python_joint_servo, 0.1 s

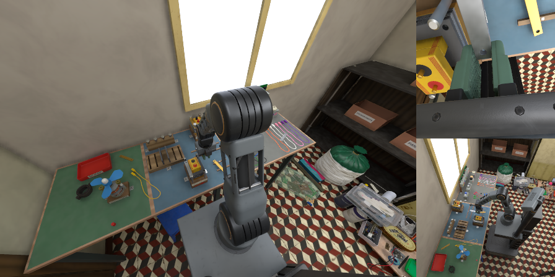R joints 5 17 128 0 35 -3, 408 -32 145, 0 0 -100, -4 -100 0, 16. Torso joints 517. Base. Camera 12 134 763, 61 -27 -75, -41 -91 0
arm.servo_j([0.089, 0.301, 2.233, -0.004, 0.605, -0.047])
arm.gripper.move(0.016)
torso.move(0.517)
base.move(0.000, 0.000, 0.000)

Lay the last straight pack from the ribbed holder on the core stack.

arm.servo_j([0.033, 0.170, 2.370, 0.002, 0.608, -0.013])
arm.gripper.move(0.010)
